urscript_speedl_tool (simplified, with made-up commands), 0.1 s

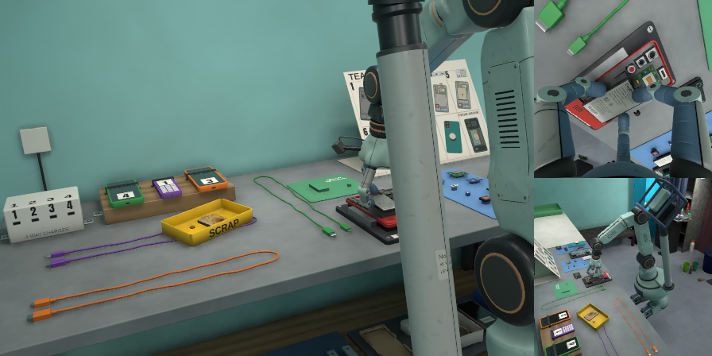R 216 395 997, -3 99 12, 67 -7 73, 44, tips 0 -34 134, 19 11 129, -29 18 134. Base. Camera 440, -2 32 95, 100 6 0

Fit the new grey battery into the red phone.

speedl(in_tool([0.000, -0.001, 0.010, 0.01, -0.08, 0.01]), a=5)
rq_move(203)
set_thumb([0.000, 0.000, 0.000])
set_index([0.000, 0.000, 0.000])
set_middle([0.000, 0.000, 0.000])
set_base([0.000, 0.000, 0.00])
